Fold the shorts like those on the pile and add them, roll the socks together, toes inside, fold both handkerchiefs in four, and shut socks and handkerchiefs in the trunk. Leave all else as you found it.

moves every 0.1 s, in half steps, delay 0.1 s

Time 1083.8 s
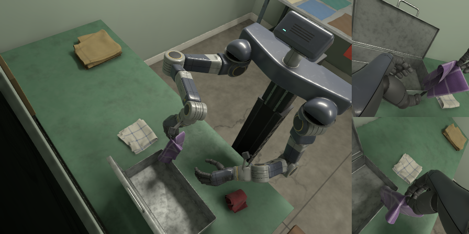C553 R516730395516597483426523563000t515547622i521558626m504555624r487552622l473554610e512684461 L549744370439545565573500569051t515486624i521420626m504420625r488419621l472417609e658766385

hold
L500500503
hold
hold
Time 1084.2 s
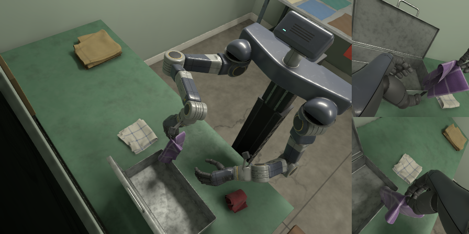C553 R516729395516597483426523563000t515547622i521558626m504555624r487552622l473554610e512683461 L549744370439545565573501569051t515486624i521420626m504420625r488419621l472417609e658766386

hold
hold
hold
hold
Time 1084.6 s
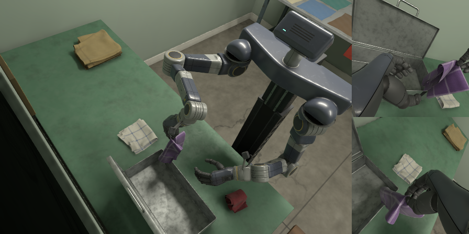C553 R516729395516597483426523563000t515547622i521558626m504555624r487552622l473554610e512684461 L549744370439545565573500569051t515486624i521420626m504420625r488419621l472417609e658766385

hold
hold
hold
hold
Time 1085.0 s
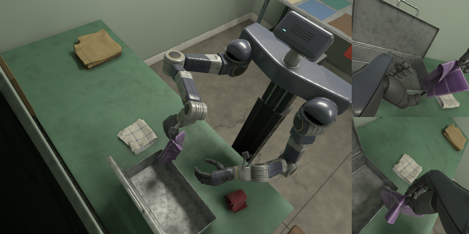C553 R516729395516597483426523563000t515547622i521558626m504555624r487552622l473554610e512684461 L549744370439545565573500569051t515486624i521420626m504420625r488419621l472417609e658766385

hold
hold
hold
hold
hold
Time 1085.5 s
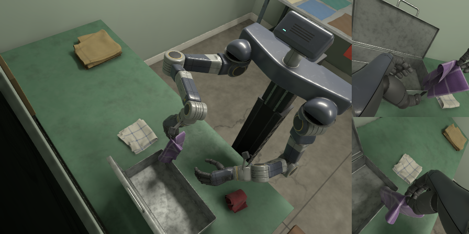C553 R516729395516597483426523563000t515547622i521558626m504555624r487552622l473554610e512684461 L549744370439545565573500569051t515486624i521420626m504420625r488419621l472417609e658766385

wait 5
L489494507500498500500
L480490512
L477490512498498499500
L477490512498496499500
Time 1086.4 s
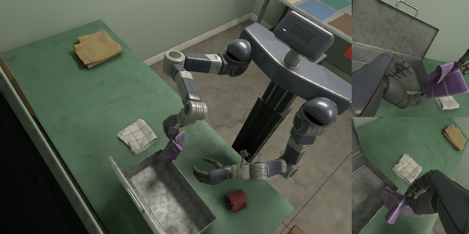C553 R516729395516597483426523563000t515547622i521558626m504555624r487552622l473554610e512684461 L547743371438545564572500569051t515486624i521420626m504420625r488419621l472417609e657765383

L476490514500496500500
L477492515
L479492513500498500500
L480494515498496499500
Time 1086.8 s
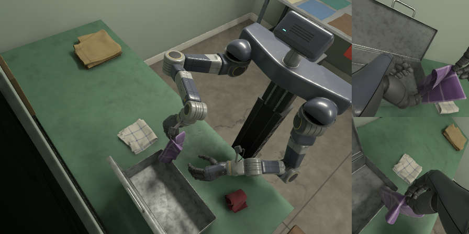C553 R516729395516597483426523563000t515547622i521558626m504555624r487552622l473554610e512684461 L541741374437546563571500571051t515486624i521420626m504420625r488419621l472417609e655764376

L479496516
L479496516500498500500
L479496516500498500500
L480498517
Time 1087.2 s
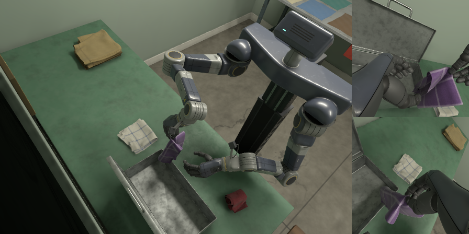C553 R516729395516597483426523563000t515547622i521558626m504555624r487552622l473554610e512684461 L536740377436547562570500572051t515486624i521420626m504420625r488419621l472417609e651763372

L482500519500498500500
L483500517e486492483
L482500519e486490483
L482502519l500501500
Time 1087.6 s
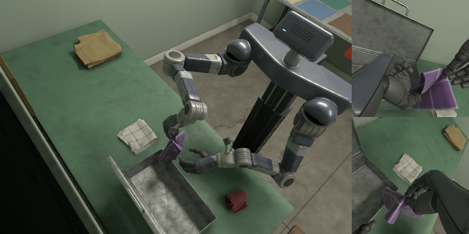C553 R516729395516597483426523563000t515547622i521558626m504555624r487552622l473554610e512684461 L531740380436547561569500573051t515486624i521420626m504420625r488419621l472417609e648761369

L481502520
L482504519
L482506519
L482506519t501499500i500501500r500501500
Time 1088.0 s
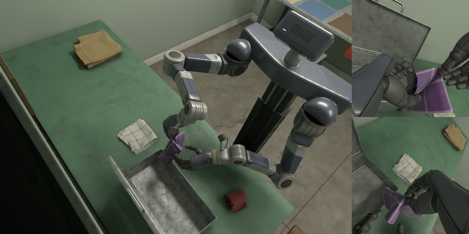C553 R516730395516597483426523563000t515547622i521558626m504555624r487552622l473554610e512683461 L527741384436547561569500573051t515486624i521420626m504420625r488419621l473418609e644760368

L482506522m500501500
L485506521
L493504512
L499500504
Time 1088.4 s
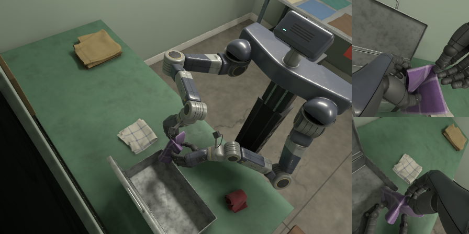C553 R516729395516597483426523563000t515547622i521558626m504555624r487552622l473554610e512683461 L522743389436547561569499573050t515486624i521421626m504421625r488420622l473418609e641760368

hold
hold
Lt500497500i500503500m500503500r500503500l500503500
Lt500495500m500501500
Lt500498500m500502500
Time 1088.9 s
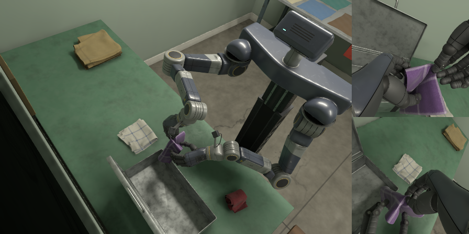C553 R516729395516597483426523563000t515547622i521558626m504555624r487552622l473554610e512683461 L522743389436547561569500573047t515484624i521422626m504422625r488422622l473420609e641760368

Lt500494500i500503500m500502500
Lt500498500i500503500m500504500r500503500l500503500
Lt500496500i500503500m500501500
Li500504500m500503500r500503500l500504500
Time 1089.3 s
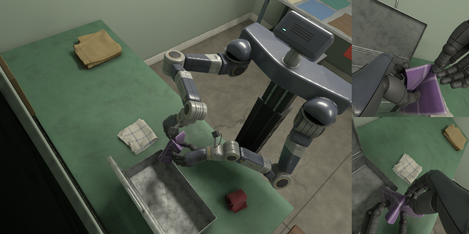C553 R516729395516597483426523563000t515547622i521558626m504555624r487552622l473554610e512683461 L522743389436547561569500573039t515480624i521426626m504425625r488424622l473422609e641760368

Lt500496500m500501500r500504500l500504500
Lt500489498i500506499m500504499r500503500
Lt500498500i500502500m500501500
Lt499500500i500502500m500504500r500503500l500503500
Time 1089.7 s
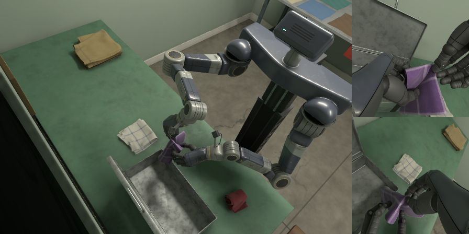C553 R516729395516597483426523563000t515547622i521558626m504555624r487552622l473554610e512683461 L522743389436547561569500573028t516472624i521431625m504428625r488428622l473426609e641760368

Lt500501500m500500501r500506500l500506500
Lt500492498i500505499m500502499
Lt500498500i500503500m500505500r500503500l500503500
Lt500494499i500504499m500503499r500503500l500503500
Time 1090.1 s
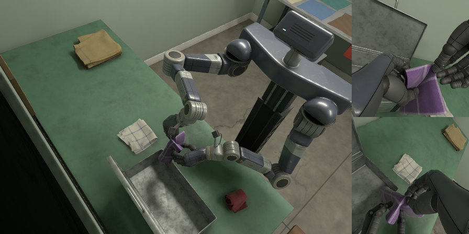C553 R516729395516597483426523563000t515547622i521558626m504555624r487552622l473554610e512683461 L522743389436547561569500573023t515470623i521434625m504430625r488434622l473432609e641760368

Lt501487496i500508498m500505499r500503500l500503500
Lt502477492i500513496m500506498r500503500l500503500
Lt502479492i499512496m500507498r500503500l500503500
Lm500506499r500503500l500503500
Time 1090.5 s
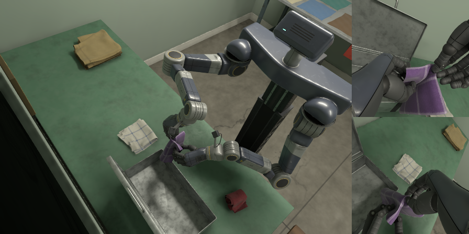C553 R516729395516597483426523563000t515547622i521558626m504555624r487552622l473554610e512683461 L522743389436547561569500573002t516457620i521442623m504437623r488437622l473435609e641760368

Lt502487494i499510497r500503500l500503500
Lt502486494i500511497m500504500r500503500l500503500
Li500512497m500504499r500503500
Lt502484493i500513496m500504499r500503500l500503500
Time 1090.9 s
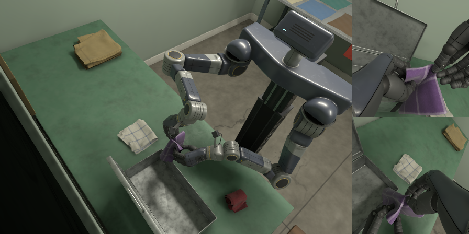C553 R516729395516597483426523563000t515547622i521558626m504555624r487552622l473554610e512683461 L522743389436547561569500573000t516456620i521441624m504441624r488441622l473439609e641760368

Li499514495m500505498r500503500
Lt502483493l500503500
Lt502482492i499515495
Lm501505499r500501500
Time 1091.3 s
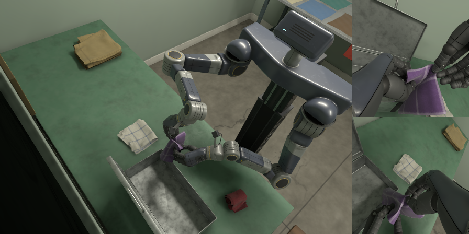C553 R516729395516597483426523563000t515547622i521558626m504555624r487552622l473554610e512683461 L522743389436547561569500573000t516456621i520441625m504442623r488444622l473442609e641760368

Li500516494r500501500l500501500
Lt503481491m500506498r500502500l500501500
Li499516494m500506498l500502500
hold
Lt502480491i499517494m500506498r500501500
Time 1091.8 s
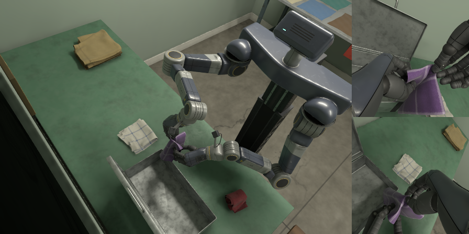C553 R516729395516597483426523563000t515547622i521558626m504555624r487552622l473554610e512683461 L522743389436547561569500573000t516456621i521441625m504442624r488446622l473444609e641760368

Lm500506497
Lt503479490i500518493m500507497r500501500l500501500
Li499518493r500502500
hold
hold
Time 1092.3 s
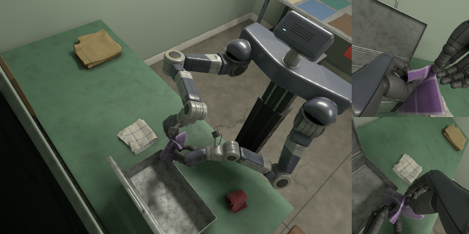C553 R516729395516597483426523563000t515547622i521558626m504555624r487552622l473554610e512683461 L522743389436547561569500573000t517456622i522442626m504443624r488448622l473446609e641760368

Lt502478489m501507497l499501500
hold
hold
hold
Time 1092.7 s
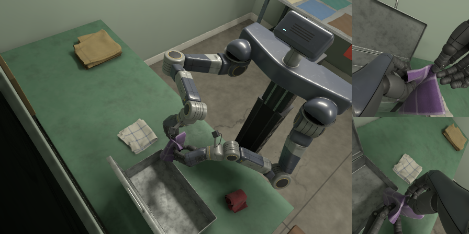C553 R516729395516597483426523563000t515547622i521558626m504555624r487552622l473554610e512683461 L522743389436547561569500573000t516456622i521442626m504443625r488449622l472446609e641760368

hold
hold
hold
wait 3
R504498498497490503500e502480504 L504496495498500499500
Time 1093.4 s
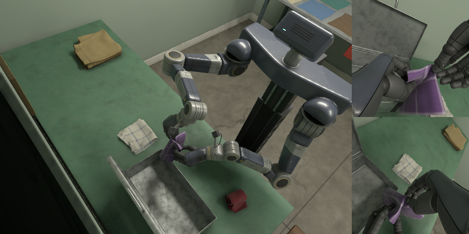C553 R516729395516597483426523563000t515547622i521558626m504555624r487552622l473554610e512683461 L522743389436547561569500573000t516456622i521442626m504443625r488449622l472447609e641760368

R505496494496478505500e501468514 L506494489497502497500
R506496492495474506500e503464515 L509492486495502496500
R508496491493474505500e504464514 L510492488495502496500
R506496492495474503500e504468514 L509492486495502496500
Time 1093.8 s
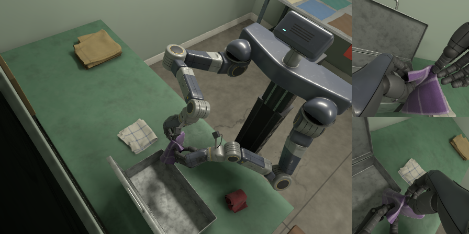C553 R516729393515597482416522550000t515547622i521558626m504555624r487552622l473554610e513678463 L523742387438550560569500572000t516456622i521442626m504443625r488449622l472447609e640759366

R505496491496474505500e503478513 L509494486495502496500
R505496491495474506500 L507494485495502496500
R505498491495474506500 L507494485497502497500
R508498491493474505500 L507494485497502497500
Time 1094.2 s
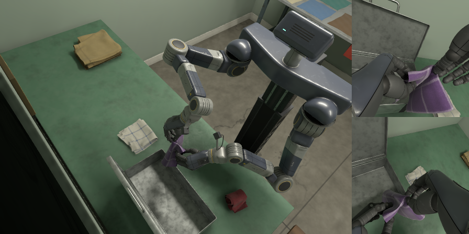C553 R517729391515597482407521531000t515547621i521558626m504555625r487552622l473554610e513673466 L524741383440553559570500571000t516456622i521442626m504443625r488449622l472447609e640757363

R508498491493474505500 L509494486495502496500
R506498489496474505500 L509494486495502496500
R506498489496474505500 L509496486495502496500
R506498489495474506500e498498514 L507498485495502496500
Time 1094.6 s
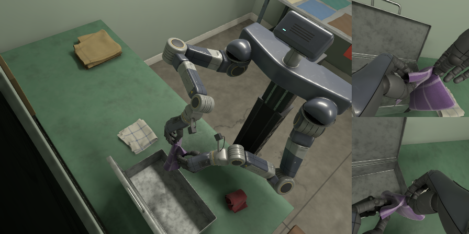C553 R518729388516597482402518511000t514548621i521558626m504555625r487552622l473554610e513674469 L526740380442557559572500570000t516456622i521442626m504443625r488449622l472447609e640756360

R506500489493474505500 L507498485497502497500
R506498489493474505500 L508498484497502495500
R506498489495474506500 L508498484495502493500
R506500487495474506500 L507496485494504495500e501484477
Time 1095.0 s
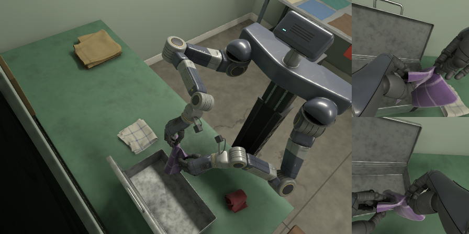C553 R519729386516597481401514491000t514548621i521558626m504555625r487552622l473554610e512674472 L527740376445560558573500569000t516456622i521442626m504443625r488449622l472447609e640754358

R506502487496474505500 L508498484494504495500e501484477
R507502488496474505500 L508498484494502495500
R507502488493474505500 L507498485494502495500
R507502488493474505500 L508496484494502495500
